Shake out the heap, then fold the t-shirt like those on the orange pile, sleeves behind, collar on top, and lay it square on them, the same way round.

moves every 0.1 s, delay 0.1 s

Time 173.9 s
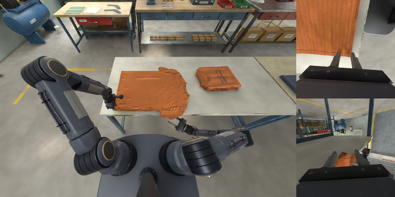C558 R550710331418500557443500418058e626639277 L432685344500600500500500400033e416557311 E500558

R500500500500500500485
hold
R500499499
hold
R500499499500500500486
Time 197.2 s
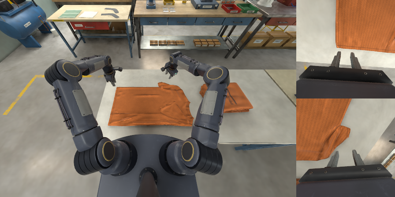C558 R546660411495597523447478582044e580581329 L430662389501600499500499400031e419567320 E500558

R495502499501483495500 L499501502
R495502500501483495500 L498501501
R495501500501483495500 L498501502
R495501499501483495500 L499501502
R495502499501484495500e498507503 L499500502
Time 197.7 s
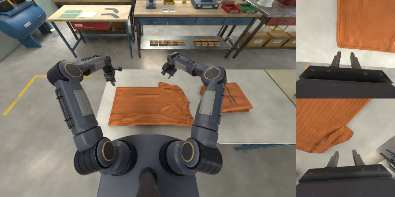C558 R543662411498597524420484557044e578582330 L429663391501600499500499400031e419569321 E500558

R495502499501484495500 L499500502
R496501499501483495500 L499501502501500500500
R495501500501483495500 L499501502
R495502500501483495500 L499501502
R495502499501483495500 L499501502
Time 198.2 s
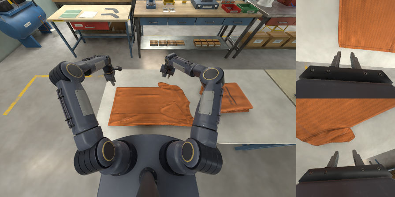C558 R540663412499597525404492528044e577584331 L428664392501600500500500400031e420570322 E500558

R495501499501484495500 L499500502
R496501499501486496500 L499500501
R497500499500491497500 L499500500
R499500499500495499500
hold
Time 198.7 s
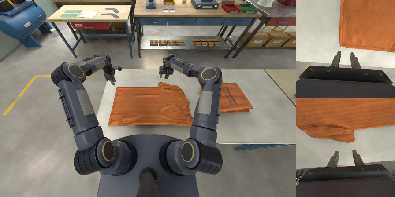C558 R538664412500597526400499503044e575585331 L427664394501600500500500400031e420572323 E500558

hold
L501499499
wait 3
L501499500
hold
hold
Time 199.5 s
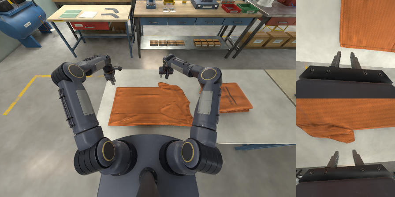C558 R537664412500597526400500500044e575585331 L428664394501600500500500400031e420572323 E500558

hold
R504499497500496499500
R509499496499492499500
R514499494499488499500 L501500499
R517500493498485498500 L501500500500501501503
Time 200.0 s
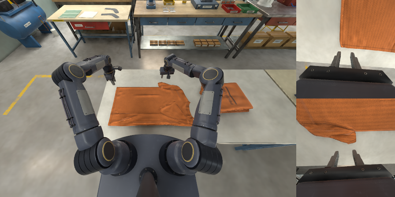C558 R539664411499597525400501494044e577585331 L428664394501600500500500400031e420572323 E500558

R518500493498483497500e514507497 L501500500
R517500493498483498500 L501500500
R516501493498484498500 L501500500
R516501493498483497497 L501501500
R515501494497483498500 L500501501
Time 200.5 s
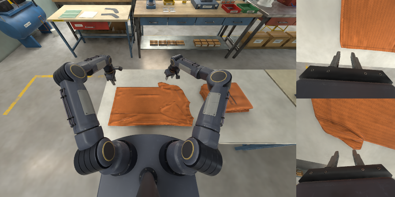C558 R549665407496598520408505461044e585586328 L428665395500600500499500400034e421572324 E500558

R514501494497484498500 L500501501
R514502494498484497500 L501502500
R512502494498483498500 L501503500
R512503495498483498500 L500504500
R512504495498483498500 L500504500
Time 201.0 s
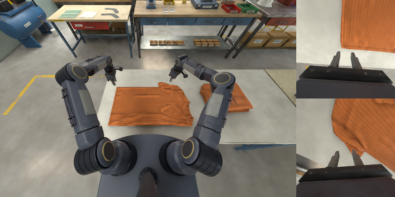C558 R556666405495599515424505435041e589588326 L428666396500600500499500400034e421574325 E500558

R511503495498483498500 L500504501
R510504495498484497500e502509501 L500504501
R510505495498484497500e501511503 L500505500
R510505496498483498500 L500506500
R509505497498483498500 L500506501
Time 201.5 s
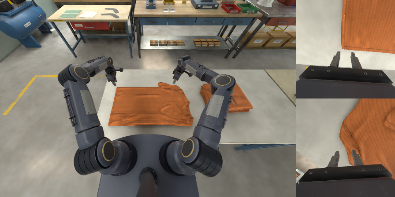C558 R562669403495600509448505415041e592592326 L428669396500600500499500400034e421576326 E500558

R508506496498483497497 L500506501500500500503
R508506496498483497497 L500507501
R507507497498483498500 L500508500
R507508498497483498500 L500508500
R506509498498484497500 L500510501
